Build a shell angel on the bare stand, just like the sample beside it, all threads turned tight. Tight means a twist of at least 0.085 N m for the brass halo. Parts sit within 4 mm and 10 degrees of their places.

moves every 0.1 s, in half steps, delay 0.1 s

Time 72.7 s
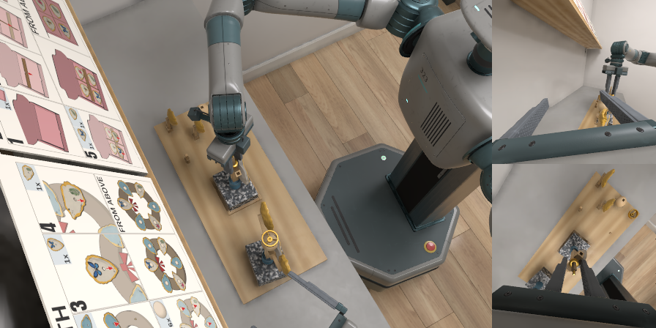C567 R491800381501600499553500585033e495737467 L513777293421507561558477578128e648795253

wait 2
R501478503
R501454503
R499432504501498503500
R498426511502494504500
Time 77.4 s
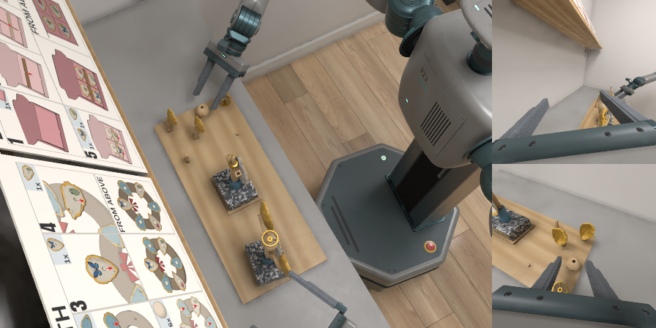C567 R467834446453572449426500568061e539757551 L513777293421507561558477578128e648796253

R483554482
R487546484
R491536489
R496522492
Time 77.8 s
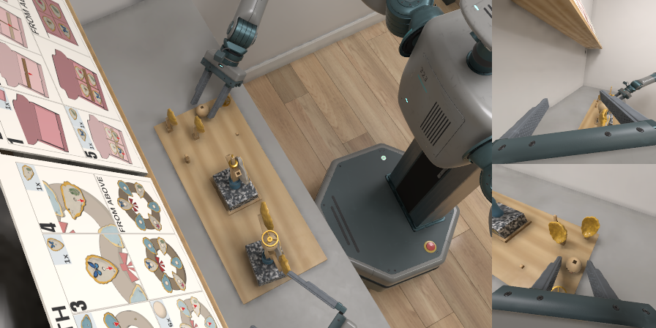C567 R465842443453572449426500568061e535761547 L513778293421507561558477578128e648796253

hold
hold
hold
hold
R502498501500500500460
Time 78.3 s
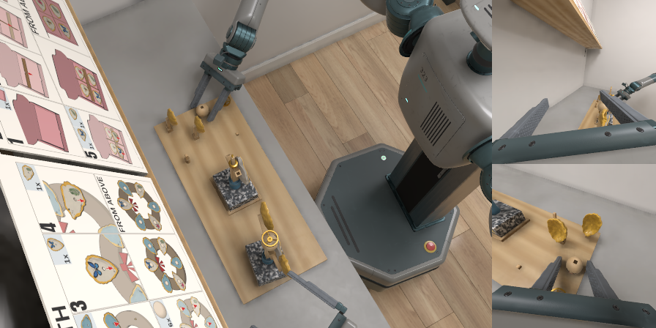C567 R464845442453572449426500568061e533763546 L513777293421507561558477578128e648796253

R502498501500500500460
R502498501500500500460
R503500499500500500490
R502498501500500500490
R502498501500500500490
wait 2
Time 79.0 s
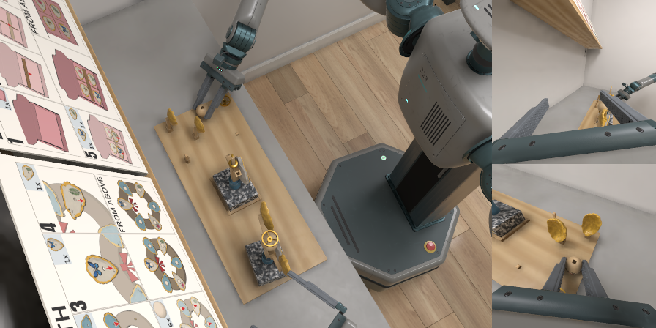C567 R464845442453572449426500568038e533763546 L513777293421507561558477578128e648796253

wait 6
R502478501e499484502
R504454498
R511424488
R519402475
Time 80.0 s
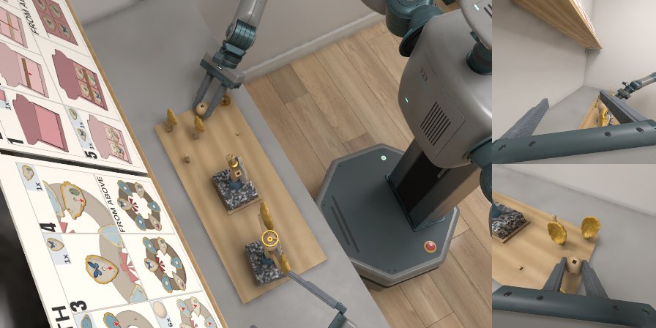C567 R464841442453572449426500568038e534761546 L513777293421507561558477578128e648796253

R529386457
R537374445497498501500
R542370434e478466483
R546368427e468460476
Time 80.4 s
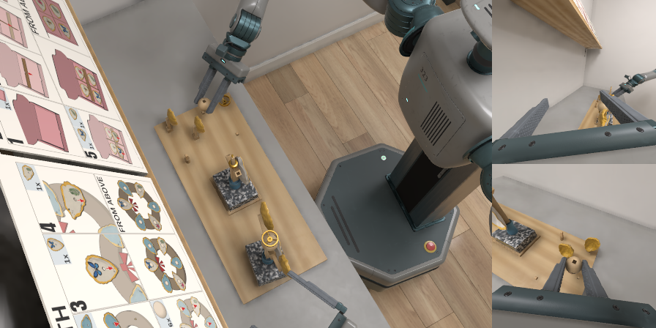C567 R468824436453572449426500568038e534757547 L513777293421507561558477578128e648796253

R546370420
R547374416
R547380411
R549384405
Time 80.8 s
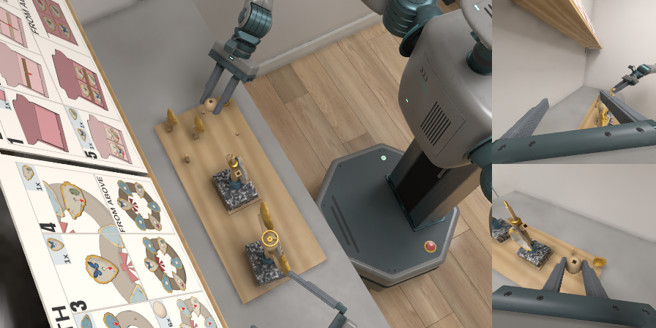C567 R475805424453571448426501567038e529751542 L513777293421507561558477578128e648796253

R549392398498500499500e425446414
R549398391e421440402
R547410383e418440385
R546422374e419440373
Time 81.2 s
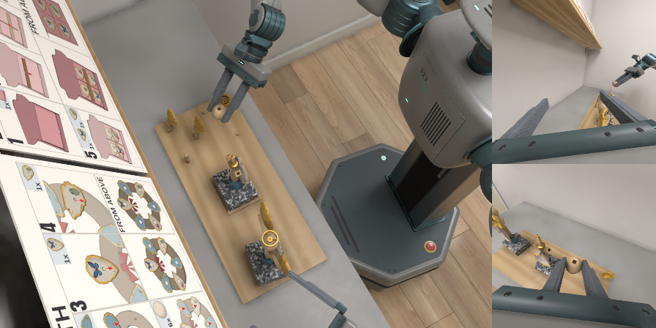C567 R482788408453571448426501568038e518743531 L513777293421507561558477578128e648796253

R542444369e422450358
R538466371e430460357
R531490389e443478373
R522506414e457496402
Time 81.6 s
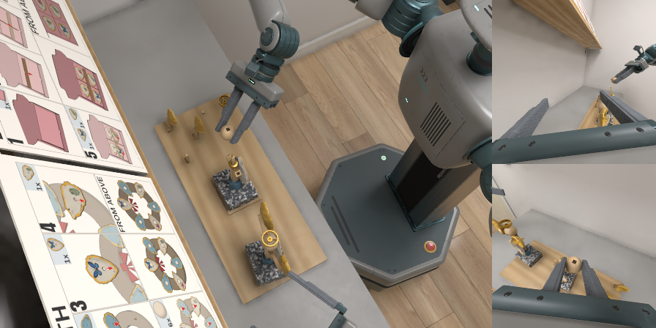C567 R488780389453571448426501567038e506735510 L513778293421507561558477578128e648796253

R513510448e475502440
hold
hold
hold
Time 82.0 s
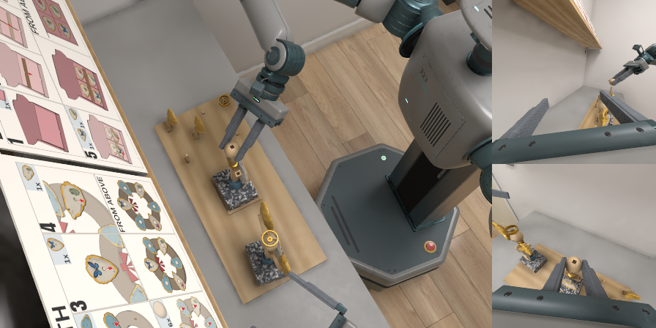C567 R490782380453571448426501568038e501734498 L513778293421507561558477578128e648796253

hold
hold
R502500501
R502504501498500499500
R500508500
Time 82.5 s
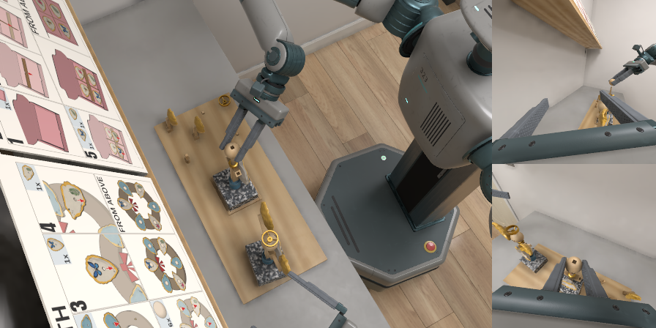C567 R490782380453571447426501567038e501734497 L513778293421507561558477578128e648796253

R499510502
R499512502
R501514503
R502514501
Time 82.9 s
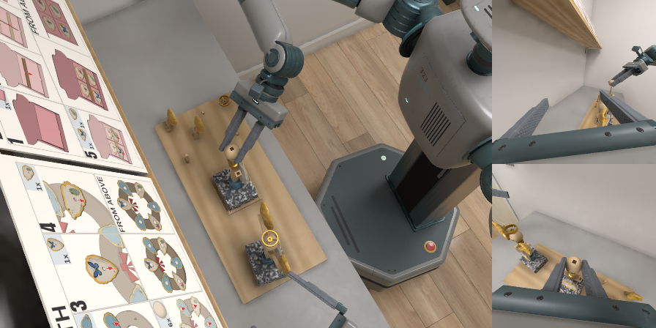C567 R490783379454571447426502567038e501735498 L513777293421507561558477578128e648796253

R503514502
R503514502
R502514504
R501514503
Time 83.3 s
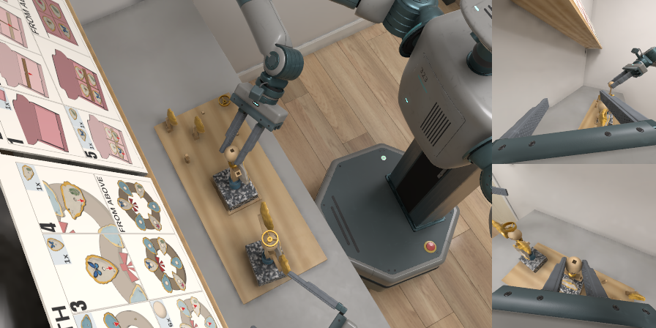C567 R490786379454571447426502567038e500737497 L513777293421507561558477578128e648796253

R501514503
R501516503
R502516501
R502514501
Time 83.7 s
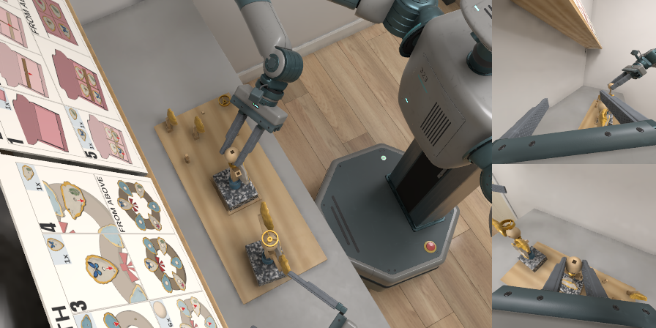C567 R490788379454571447426502567038e500739497 L513777293421507561558477578128e648796253

R502514501
R502514501
R502514501
R502514501
